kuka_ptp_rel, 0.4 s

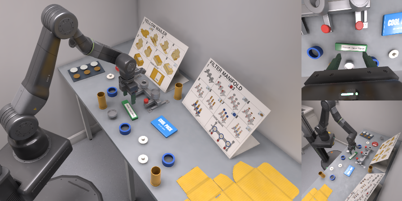R joints 23 46 86 0 48 7, 509 -258 104, 0 0 -100, -50 -87 0, 68. Torso joints 490. Base. Camera -348 -769 1087, 64 29 -71, 41 -91 0

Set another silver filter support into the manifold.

PTP_REL {A1 -3.69, A2 -3.11, A3 14.79, A4 -0.01, A5 -11.65, A6 3.69}
